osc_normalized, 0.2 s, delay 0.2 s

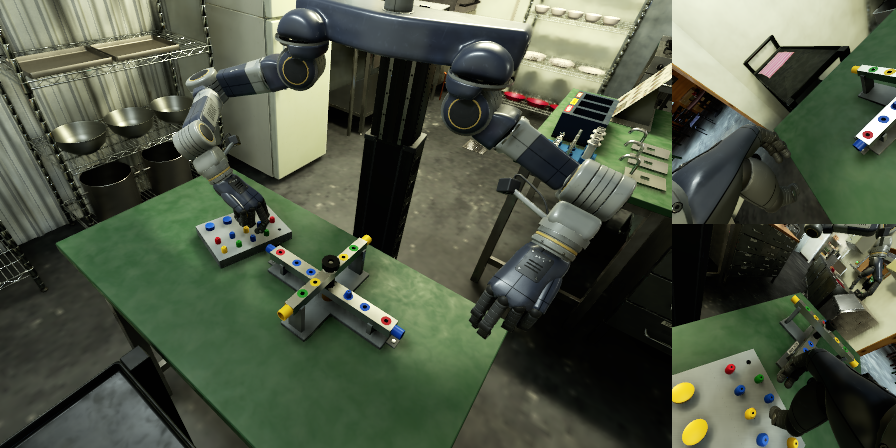R 351 -187 930, 0 0 -100, -9 100 0, 34, tips 15 22 124, 23 71 125, 6 71 125, -10 40 66, -22 39 60. L 442 377 1059, 0 -1 -100, -94 35 -1, 37, tips 15 -21 125, 23 -72 125, 6 -73 125, -10 -40 66, -21 -39 60. Base. Camera 881 301 1527, -69 -33 -64, -48 88 6

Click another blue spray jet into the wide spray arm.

[0.002, -0.001, -0.030, 0.000, 0.000, 0.000, 0.44, -0.001, 0.025, 0.000, 0.000, -0.029, 0.000, 0.000, -0.029, 0.000, 0.000, 0.000, 0.000, 0.000, 0.000, 0.000, 0.000, 0.000, 0.000, 0.000, 0.000, 0.000, 0.23, 0.000, 0.000, 0.000, 0.000, 0.000, 0.000, 0.000, 0.000, 0.000, 0.000, 0.000, 0.000, 0.000, 0.000, 0.000, 0.000, 0.000, 0.000]
